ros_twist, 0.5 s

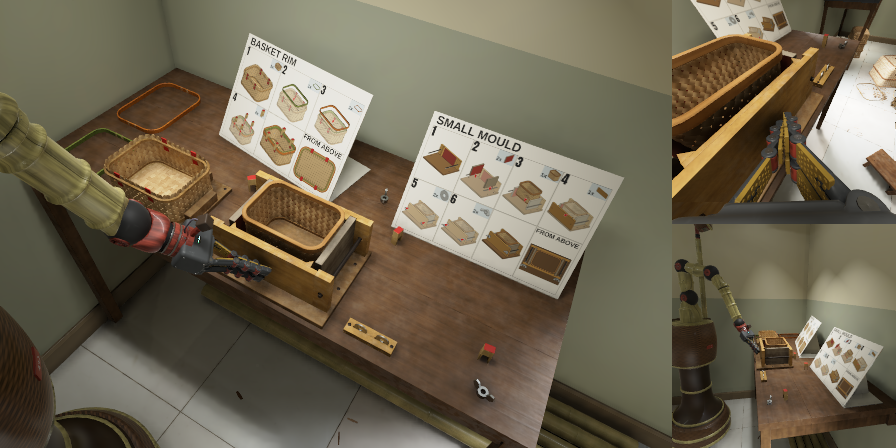R 635 10 59, 76 -30 -58, -37 -93 0, 0. Base. Camera 474 -556 869, 34 57 -75, 89 -45 6

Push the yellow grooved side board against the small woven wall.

twist: {linear: {x: 0.032, y: 0.021, z: 0.000}, angular: {x: 0.00, y: 0.00, z: 0.00}}
gripper: {position: 0.000}
cmd_vel: {linear: {x: 0.000, y: 0.000}, angular: {z: 0.000}}
